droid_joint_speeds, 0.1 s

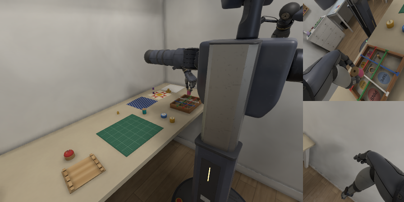R joints 113 33 -83 110 -99 89 -111, 501 -60 402, 0 0 -100, 99 15 0, 96, tips 15 -12 123, 21 106 124, 4 106 125, -13 107 122, -28 104 102. L joints 78 85 -94 106 122 -82 -104, 341 375 125, 1 0 -100, 47 88 1, 13, tips 15 -27 124, 15 -66 125, 6 -45 63, -10 -43 56, -22 -42 51. Torso joints 711. Base. Camera -635 -127 542, 66 62 -42, 66 -75 -6

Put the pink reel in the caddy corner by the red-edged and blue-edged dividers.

[0.00, 0.00, 0.00, 0.00, 0.00, 0.00, 0.00, 0.00, 0.000, 0.000, 0.000, 0.000, 0.000, 0.000, 0.000, 0.000, 0.000, 0.000, 0.000, 0.000, 0.000, 0.000, 0.000, -0.12, 0.08, 0.02, 0.85, -0.35, -0.25, -0.25, 1.00, 0.000, 0.000, 0.000, 0.000, 0.000, 0.000, 0.000, 0.000, 0.000, 0.000, 0.000, 0.000, 0.000, 0.000, 0.000, 0.000, 0.000, 0.000, 0.00]
